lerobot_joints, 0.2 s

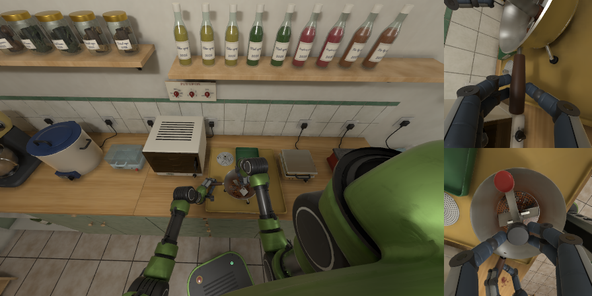R joints 13 -11 120 12 -71 162, 445 -284 1042, 0 0 -100, -100 -8 0, 30, tips 0 -26 145, 12 22 147, -12 21 147. L joints -31 4 84 22 -71 -21, 502 -140 983, 48 -76 -44, -46 21 -86, 17, tips 0 18 145, 12 -17 146, -12 -15 146. Torso joints 824. Base. Camera 103 -30 1824, 58 -24 -78, -38 -92 0
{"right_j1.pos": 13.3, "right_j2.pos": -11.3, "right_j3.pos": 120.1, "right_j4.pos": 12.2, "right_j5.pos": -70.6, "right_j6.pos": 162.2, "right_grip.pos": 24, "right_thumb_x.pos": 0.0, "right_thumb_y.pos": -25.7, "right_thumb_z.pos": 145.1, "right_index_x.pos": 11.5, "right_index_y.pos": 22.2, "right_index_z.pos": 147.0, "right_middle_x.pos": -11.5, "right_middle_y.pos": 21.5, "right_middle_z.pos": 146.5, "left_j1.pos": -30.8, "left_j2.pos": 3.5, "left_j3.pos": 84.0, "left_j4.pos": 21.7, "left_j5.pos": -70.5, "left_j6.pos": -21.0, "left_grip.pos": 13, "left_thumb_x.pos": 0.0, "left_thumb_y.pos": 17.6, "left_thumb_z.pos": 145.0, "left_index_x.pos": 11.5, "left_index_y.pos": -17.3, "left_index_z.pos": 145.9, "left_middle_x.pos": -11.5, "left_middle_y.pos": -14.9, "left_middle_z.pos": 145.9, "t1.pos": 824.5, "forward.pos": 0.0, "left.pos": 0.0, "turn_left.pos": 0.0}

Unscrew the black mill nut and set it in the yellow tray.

{"right_j1.pos": 15.0, "right_j2.pos": -10.9, "right_j3.pos": 119.7, "right_j4.pos": 18.0, "right_j5.pos": -72.6, "right_j6.pos": 153.1, "right_grip.pos": 8, "right_thumb_x.pos": 0.0, "right_thumb_y.pos": -0.3, "right_thumb_z.pos": 134.0, "right_index_x.pos": 11.5, "right_index_y.pos": 1.9, "right_index_z.pos": 138.9, "right_middle_x.pos": -11.5, "right_middle_y.pos": 2.1, "right_middle_z.pos": 138.9, "left_j1.pos": -30.8, "left_j2.pos": 3.5, "left_j3.pos": 84.1, "left_j4.pos": 21.6, "left_j5.pos": -70.5, "left_j6.pos": -21.0, "left_grip.pos": 1, "left_thumb_x.pos": 0.0, "left_thumb_y.pos": 6.5, "left_thumb_z.pos": 140.8, "left_index_x.pos": 11.5, "left_index_y.pos": -6.2, "left_index_z.pos": 141.9, "left_middle_x.pos": -11.5, "left_middle_y.pos": -9.7, "left_middle_z.pos": 143.9, "t1.pos": 824.5, "forward.pos": 0.0, "left.pos": 0.0, "turn_left.pos": 0.0}
